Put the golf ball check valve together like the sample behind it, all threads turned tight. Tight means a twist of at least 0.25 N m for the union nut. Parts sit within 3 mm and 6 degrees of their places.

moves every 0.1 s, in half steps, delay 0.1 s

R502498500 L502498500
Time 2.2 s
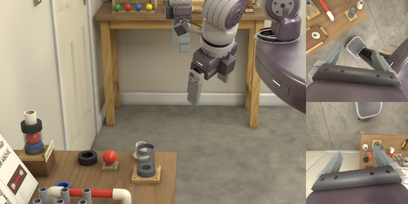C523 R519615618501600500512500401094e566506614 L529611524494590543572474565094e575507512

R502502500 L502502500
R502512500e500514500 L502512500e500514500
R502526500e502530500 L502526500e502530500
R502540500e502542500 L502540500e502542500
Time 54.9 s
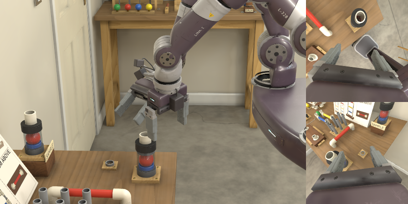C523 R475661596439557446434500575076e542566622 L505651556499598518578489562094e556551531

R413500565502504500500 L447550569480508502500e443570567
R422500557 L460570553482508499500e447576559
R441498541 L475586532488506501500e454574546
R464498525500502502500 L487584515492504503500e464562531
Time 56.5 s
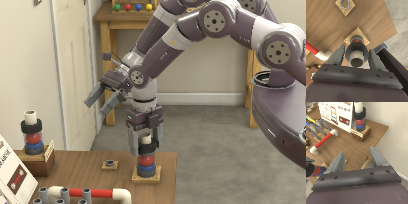C523 R452662614437557447436500577076e531575631 L491675573500600500582500558070e539575549

L502498498500502500500
L502498498500536500500
L502498498502578500500
L502498498502602500500
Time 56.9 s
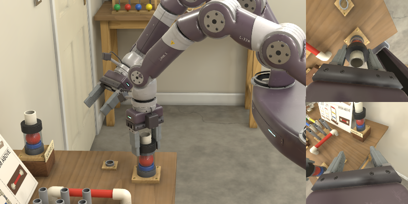C523 R452662614437557447436500577076e531575631 L491675573500600500587500550059e539575549

L502498498502608500500
L502498498502610500500
L504498498502610500500
L504498498502610500500
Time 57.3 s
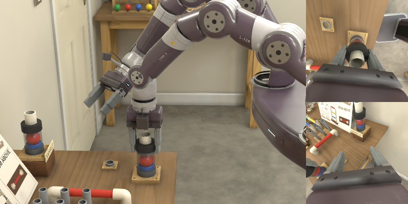C523 R452662614437557447436500577076e531575631 L491676573500600500597500476059e539575549

L504498498502608500500
L504498498502610500500
L504498498502610500500
L504498498502610500500
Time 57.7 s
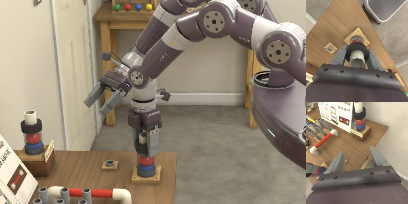C523 R452662614437557447436500577076e531575631 L491676573500600500551500414059e539575549

L506498498502608500500
L506498498502608500500
L506498496502610500500
L506498496502610500500
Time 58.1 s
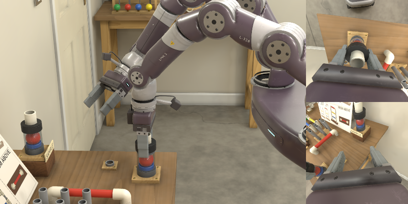C523 R452662614437557447436500577076e531575631 L491676573500600500475500403059e540575549

L506498496502610500500
L506498496502610498500
L504498496500610498500
L504498496500608498500
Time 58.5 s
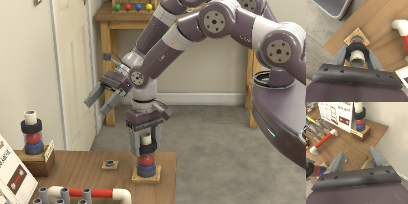C523 R452662614437557447436500577076e531575631 L491676573499600500413499451059e540575549

L504498496502608498500
L504498496502610498500
L503498494500610500500
L503498494500610500500
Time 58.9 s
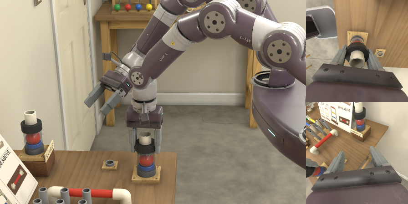C523 R452662614437557447436500577076e531575631 L491676573500600500404500527059e540575549

L503498494500610500500
L502498496500608500500
L502498496500608500500
L502498496502610500500
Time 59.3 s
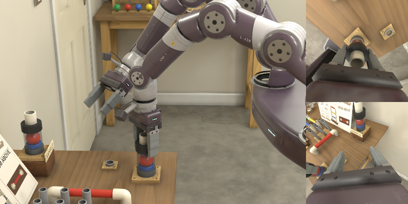C523 R452662614437557447436500577076e531575631 L491676573500600500452500588059e540575549

L502498496502608500500
L502498496502574500500
L502498496500532500500
hold
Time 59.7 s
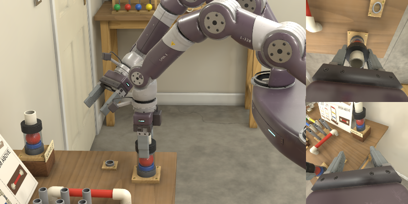C523 R452662614437557447436500577076e531575631 L491676573500600500520500598059e540576549

hold
L502498498500500500500
hold
hold
hold
L502498498500500500511
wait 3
